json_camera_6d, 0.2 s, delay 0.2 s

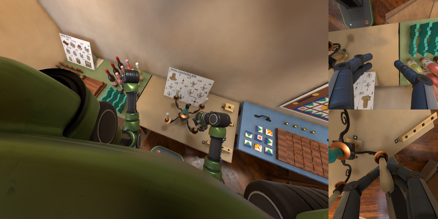R 233 114 752, 5 50 86, 61 67 -42, 12, tips 0 -14 145, 12 16 146, -12 14 146. L -229 -110 801, 3 44 90, -83 -49 27, 48, tips 0 33 146, 12 -32 147, -12 -32 146. Base. Camera 1828, 0 -42 -91
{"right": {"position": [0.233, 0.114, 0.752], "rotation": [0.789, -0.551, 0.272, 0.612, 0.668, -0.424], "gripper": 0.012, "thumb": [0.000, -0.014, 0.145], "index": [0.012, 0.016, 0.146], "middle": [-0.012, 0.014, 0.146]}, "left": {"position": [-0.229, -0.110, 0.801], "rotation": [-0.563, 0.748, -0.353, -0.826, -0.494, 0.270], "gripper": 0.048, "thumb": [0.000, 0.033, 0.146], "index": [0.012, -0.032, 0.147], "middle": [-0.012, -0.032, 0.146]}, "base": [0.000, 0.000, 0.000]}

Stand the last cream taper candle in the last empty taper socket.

{"right": {"position": [0.233, 0.121, 0.767], "rotation": [0.789, -0.551, 0.271, 0.612, 0.668, -0.424], "gripper": 0.000, "thumb": [0.000, -0.002, 0.140], "index": [0.012, 0.005, 0.142], "middle": [-0.012, 0.003, 0.142]}, "left": {"position": [-0.229, -0.110, 0.801], "rotation": [-0.563, 0.748, -0.352, -0.826, -0.495, 0.270], "gripper": 0.049, "thumb": [0.000, 0.033, 0.145], "index": [0.012, -0.032, 0.147], "middle": [-0.012, -0.033, 0.146]}, "base": [0.000, 0.000, 0.000]}
